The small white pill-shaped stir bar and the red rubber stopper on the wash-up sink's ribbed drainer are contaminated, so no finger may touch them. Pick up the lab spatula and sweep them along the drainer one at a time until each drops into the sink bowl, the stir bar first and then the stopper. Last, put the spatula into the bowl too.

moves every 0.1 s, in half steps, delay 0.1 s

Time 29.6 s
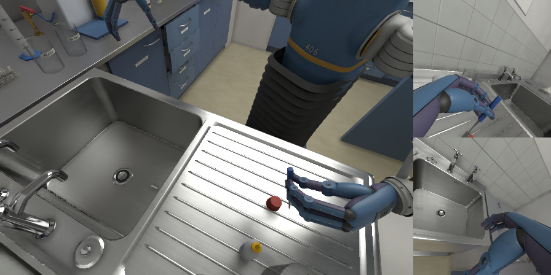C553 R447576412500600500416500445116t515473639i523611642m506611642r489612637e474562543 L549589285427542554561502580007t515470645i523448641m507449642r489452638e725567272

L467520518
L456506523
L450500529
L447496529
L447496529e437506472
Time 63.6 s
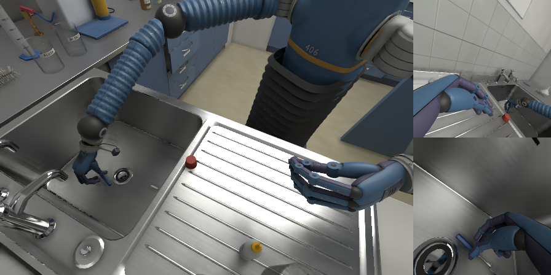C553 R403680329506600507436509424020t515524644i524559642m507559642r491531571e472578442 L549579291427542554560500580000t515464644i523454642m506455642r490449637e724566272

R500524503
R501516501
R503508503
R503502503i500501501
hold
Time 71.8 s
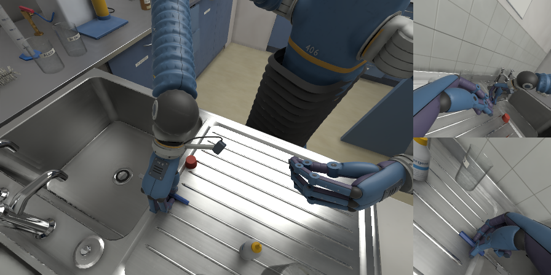C553 R484620290504600508457509410013t515528644i523556642m506555642r491532570e486528426 L549579291427542554560501580000t515464644i523454642m506455642r490449637e724566271

Rt500499500i500501500m500495500
Rt501504500i500499499m500499499
Rt501512500i499496498m500496497r500500497
Rt501522498i499492497m500494496r500500496
Rt501522498m499492496
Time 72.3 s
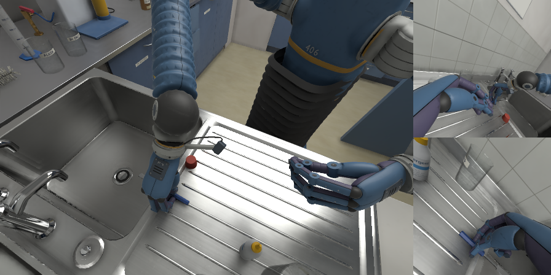C553 R484621290504600508457509410010t515528644i524554641m506552642r491532570e486528426 L549579291427542554560500580000t515464644i523454642m506455642r490449637e724566271

Ri498492497r500501496
Rm499491496r500501496
hold
Rr500501497
hold
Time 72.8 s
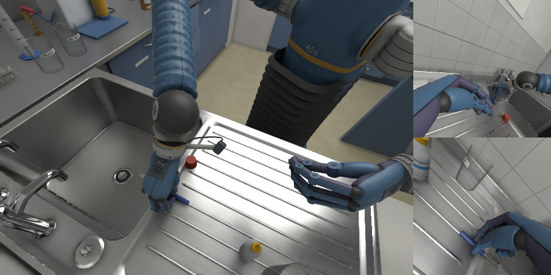C553 R485621290504600508457509410007t514530644i523553641m506552642r491533563e486528426 L549579291427542554560501580000t515464644i523454642m506455642r490449637e724566271

Rr500501497
R500494503
R500484503r500501497
R506468503499500499500
R515456504499500496500 L501496504
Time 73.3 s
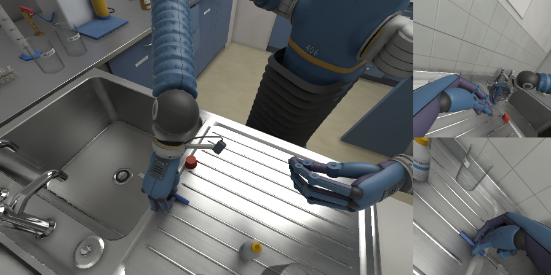C553 R485620290504600509457510410007t514531644i523553641m506552642r491534560e486528426 L549579291427542554560500580000t515464644i523454642m506455642r490449637e724566271

R535454508496500490500
R551460509492500486500e496494510
R563466511490500481500e494496511
R572466511490500479500e493500513
R575472514489500477500e487510518
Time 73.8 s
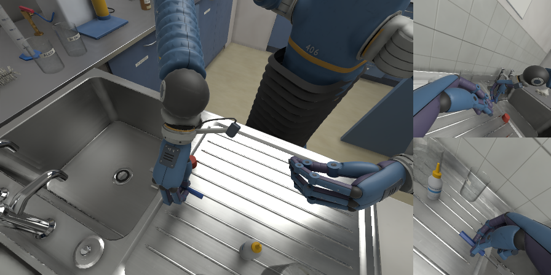C553 R495610291514599504458509410007t514531644i523553641m506552642r491535558e484524430 L549579291427542554560501580000t515464644i523454642m506455642r490449637e724566272

R575474517489500477500e487510518
R572478522489500477500e485510522
R569480528489500477500e484512524
R565488529490500479500e484516521
R556496529493500482500e484522518
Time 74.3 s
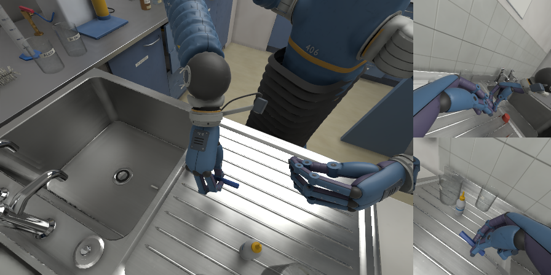C553 R516604295533594494459509409007t514531644i523553641m506552642r491535558e481524438 L549579291427542554560501580000t515464644i523454642m506455642r490449637e724566271

R542506523495500486500e489522508
R524518516496500490500e490524504
R508516509
R501514507
hold
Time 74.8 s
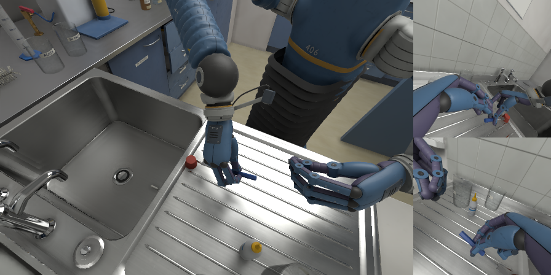C553 R525607299543590490460509409007t514531644i523553641m506552642r491535558e478527442 L549579291427542554560501580000t515464644i523454642m506455642r490449637e724566272

hold
hold
R493500504507492496500
R484502507511488492500
R477498511511490492500
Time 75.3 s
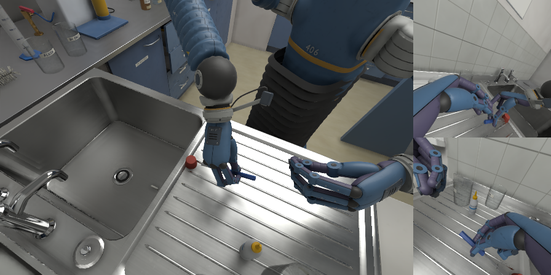C553 R525608300544589493462511408007t514531644i523553641m506552642r491535558e477529442 L549579291427542554560501580000t515464644i523454642m506455642r490449637e724566272

R477488514506492494500
R480482514503496497500
R479480512
R479480512e498496507
R477484514e497500508
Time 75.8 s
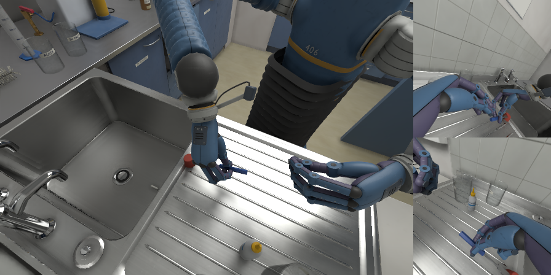C553 R520606302549587500468518407007t514531644i523553641m506552642r491535558e474536445 L549579291427542554560501580000t515464644i523454642m506455642r490449637e724566272

R476486515
R476496515
R476494512
R481496512
hold
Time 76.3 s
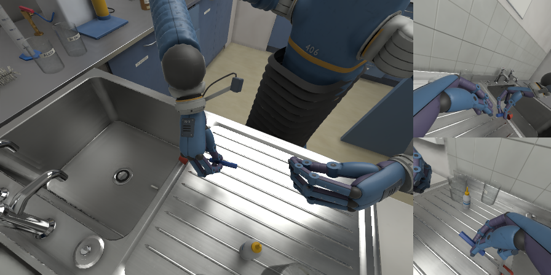C553 R513604305549587500468518407007t514531644i523553641m506552642r491535558e473536449 L549579291427542554560500580000t515464644i523454642m506455642r490449637e724566272

R499496504
hold
hold
R504488499
R510480496
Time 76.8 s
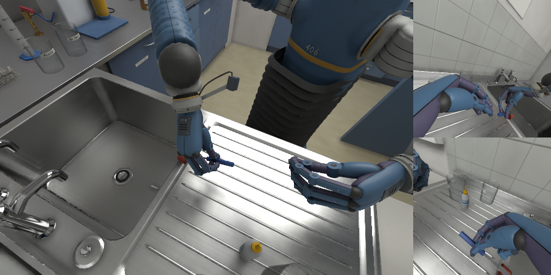C553 R511604306548587501468518407007t514531644i523553641m506552642r491535558e472537450 L549579291427542554560501580000t515464644i523454642m506455642r490449637e724566272

R521480490
R530488488e512490475
R530502488i499492497r500501500
R523512492
R511524497
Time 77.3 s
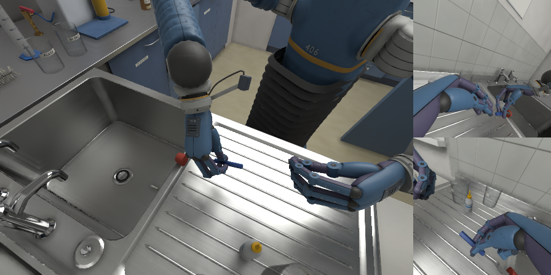C553 R517602303548587500468518407007t514531644i523553641m506553642r491535558e474534446 L549579291427542554560501580000t515464644i523454642m506455642r490449637e724566272

R500528503
R483522511
R470508518
R464498521e490512515
R463496522e493510513
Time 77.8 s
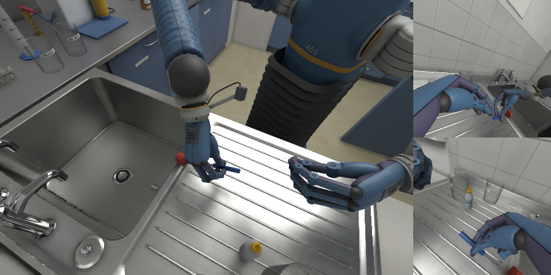C553 R515608304549587501468518407007t514531644i523553641m506553642r491536558e473538447 L549579291427542554560500580000t515464644i523454642m506455642r490449637e724566272

R467496518
R476498515
R486496508
hold
hold
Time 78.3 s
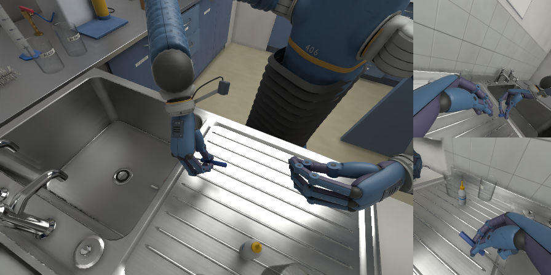C553 R507608308549587500468518407007t514531644i523553641m506553642r491536558e471539451 L549579291427542554560500580000t515464644i523454642m506455642r490449637e724566272

hold
hold
hold
hold
hold
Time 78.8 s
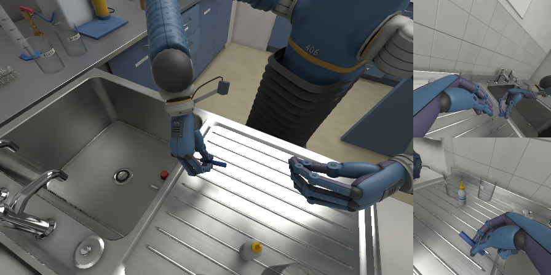C553 R507608308549587500468518407007t514531644i523553641m506553642r491536558e471539451 L549579291427542554560500580000t515464644i523454642m506455642r490449637e724566272

hold
hold
R491496508
R480494514
R460494522
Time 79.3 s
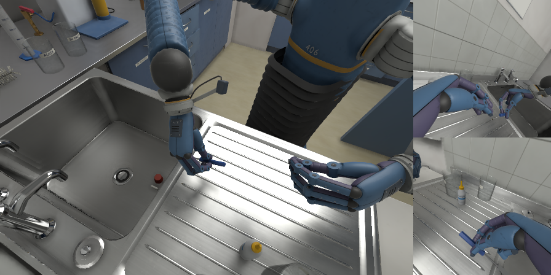C553 R506608308548587501468518407007t514531644i523553641m506553642r491536558e471539452 L549579291427542554560500580000t515464644i523454642m506455642r490449637e724566272

R444492529e490516524
R424494534501502501500e491510525
R412496535503506503500 L500496503
R403496532506508503500
R401508530508510503500
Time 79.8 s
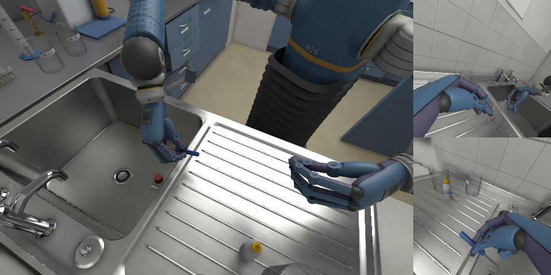C553 R490607315548588500466519408007t514531644i523553641m506553642r491536558e468541460 L549579291427541554560501580000t515464644i523454642m506455642r490449637e724566272

R398508527508514503500e497508503
R396508525508514506500e500500500
R401512524508514506500e500506492
R406520521508514506500e500514489
R415534518508514506500e500518477
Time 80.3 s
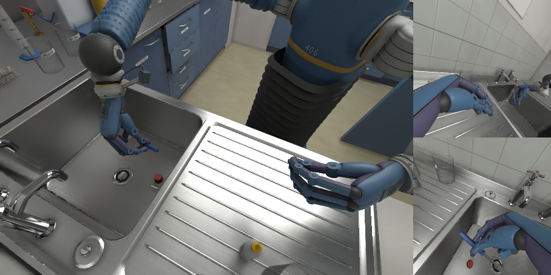C553 R460611322545589502454525415007t514531644i523553641m506553642r491536558e467543463 L549579291427542554560501580000t515464644i523454642m506455642r490449637e724566272

R425554514511516506500e502526473
R436568509508516506500e502528468
R445582506508514506500t503520498i499493498m500490495e503536466
R449584505508514506500e505538462
R452590505510516507500e506542458
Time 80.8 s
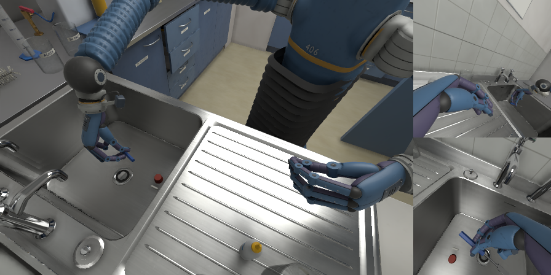C553 R442628324542591504442530424007t515531644i524553642m506552642r491536558e467549458 L549579291427542554560501580000t515464644i523454642m506455642r490449637e724566272

R452594505510516507500e508548456
R453590503508514506500e509552452
R455592505508514506500e512556452
R459590506508512506500e513558454
R465588506507510504500e516560456
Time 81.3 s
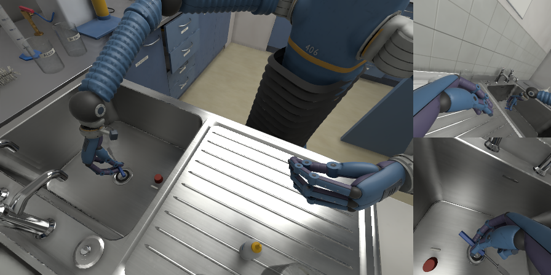C553 R429654325538592507431533436007t515531644i524554642m506552642r491536558e469560449 L549579291427542554560501580000t515464644i523454642m506455642r490449637e724566272

R470586507504508504500e515562458
R477576508503506503500e515558466
R486572508503504503500e515560469
R490558507501504501500e515550475
R494544506e513540479
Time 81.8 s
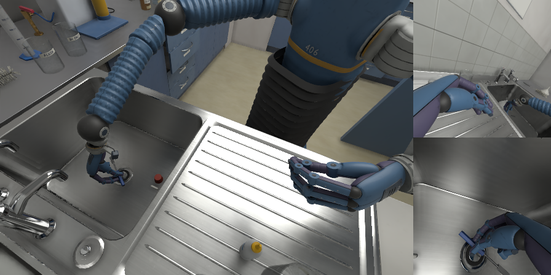C553 R422676326537593508427534441007t515531644i524554642m506552642r491536558e472574441 L549579291427542554560500580000t515464644i523454642m506455642r490449637e724566272

R499532504
R500520503
R501510501
R501504501
hold
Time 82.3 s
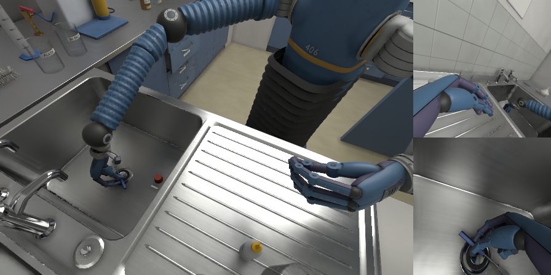C553 R421683327537593508426534442007t515531644i524554642m506552642r491536558e473580439 L549579291427542554560501580000t515464644i523454642m506455642r490449637e724566272

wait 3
Rt501515499i498494498m499493497
Rt500505500i499498499m500498499
Rt500499500i500501500m500501500
hold
Rm500501500
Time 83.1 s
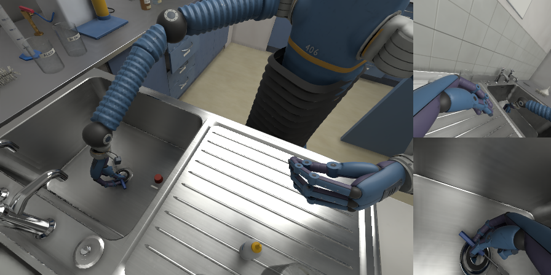C553 R421684327537593508426534442008t515530644i523554642m506553642r491536558e473581439 L549579291427542554560500580000t515464644i523454642m506455642r490449637e724566272

Rt500499500i500501500
Rt500497501i500503500m500503500
Rt500492501i500508500m500507500r500498503
Rt500493500i500506500m500509500r500498506
Ri500503500m500509500r500498507
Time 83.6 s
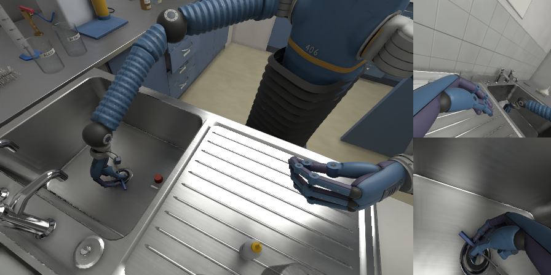C553 R421683327537593508426534442016t515526645i524559642m506556641r491535559e473580439 L549579291427542554560501580000t515464644i523454642m506455642r490449637e724566272

R501496501m500507501r500499507
R501486501r500498506
R500472503
R500450503m500500501r500499502
R503428503m500497500r500500501e496462504
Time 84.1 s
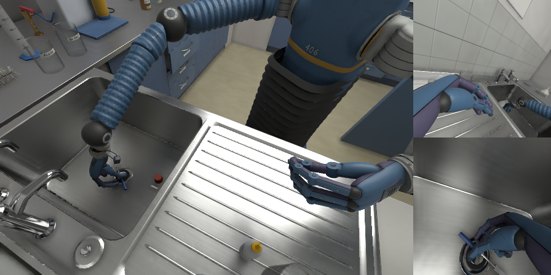C553 R421681327537593508426534442027t515521644i524562642m506565642r491532569e473579440 L549579291427542554560500580000t515464644i523454642m506455642r490449637e724566272

R503408503m500496500e494448508
R503394506t500498500i500502500m500500499e494442514
R505392511500500500500t500494500i500506500m500505500e493444518
R505390514t500491500i500509500m500509500e494442523
R508392520t500489499i500511500m500510500e495442527
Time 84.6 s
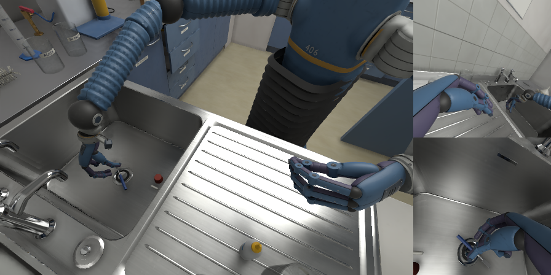C553 R422658328536593508426534442030t515519644i524564642m506564642r491532570e470563446 L549579291427541554560501580000t515464644i523454642m506455642r490449637e724566272

R511392523t500489499i500511500m500511500e495444527
R511390523t500488499i500511500m500511500e498444527
R512392524t500490499i500508500m500509500e500448525
R511392526t500494499i500505500e502446525
R511396526
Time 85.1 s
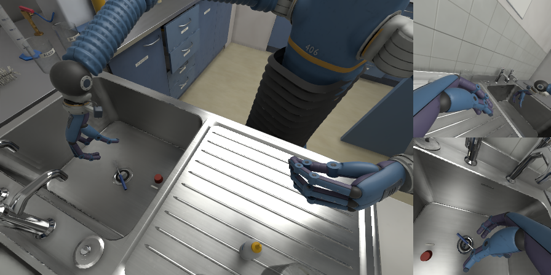C553 R425630333536593508426533442064t515502643i524581642m506581642r491532570e468546456 L549579291427542554560501580000t515464644i523454642m506455642r490449637e724566272

R510406521
R508420520
R507442513e506476503
R504464510
R503480506
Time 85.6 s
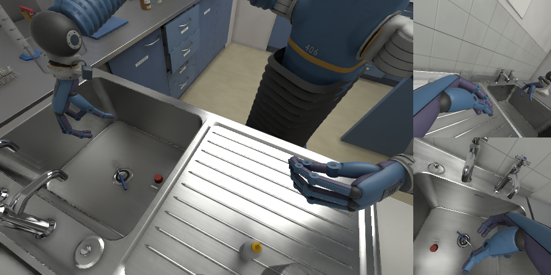C553 R427608338536593508426534442068t515500643i524583642m506583642r491532570e469534463 L549579291427542554560501580000t515464644i523454642m506455642r490449637e724566272

hold
hold
hold
Lt500499500i500500499m500498500r500497501
Lt500510501i501489501m500492500r499489501
Lt500523501i501483501m500478501r500482501
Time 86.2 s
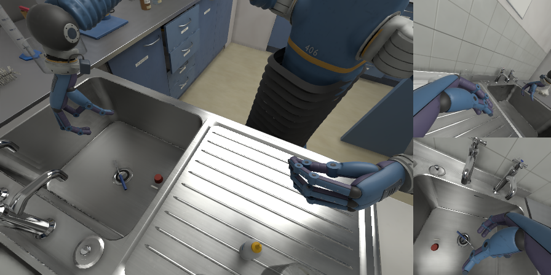C553 R427606338536593508426534442068t515500643i524583642m506583642r491532570e469533464 L549579291427542554560501580000t515464644i523453642m506455642r490449637e724566272

Lt500526500i500478500m500474500r500480500
Li499483499
hold
hold
hold
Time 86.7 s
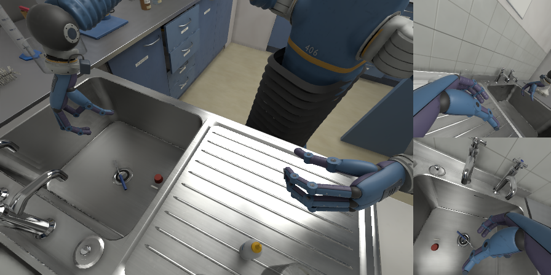C553 R427606338537593508426534442068t515500643i524583642m506583642r491532570e469533464 L549579291427542554560501580047t515490644i523429642m506428642r490426638e724566272

Li500499500
hold
hold
hold
hold
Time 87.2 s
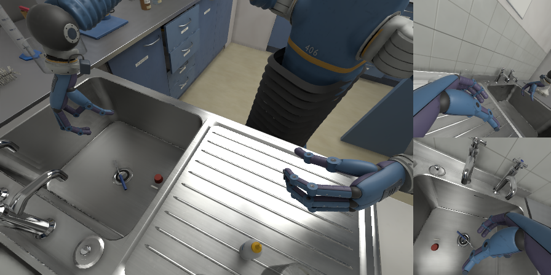C553 R427606338537593508426534442068t515500643i524583642m506583642r491532570e469533464 L549579291427542554560501580050t515491644i523426642m506427642r490425638e724566272

L501496501
hold
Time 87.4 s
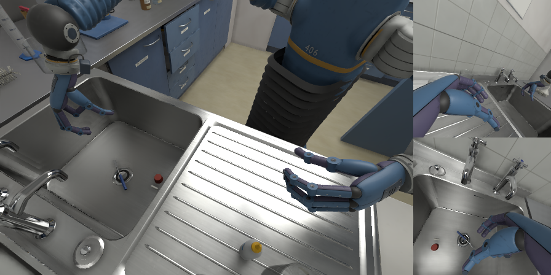C553 R427606338537593508426534442068t515500643i524583642m506583642r491532570e469533464 L549579291427542554560501580050t515491644i523426642m506427642r490425638e724566272

hold
hold
hold
hold
hold
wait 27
done
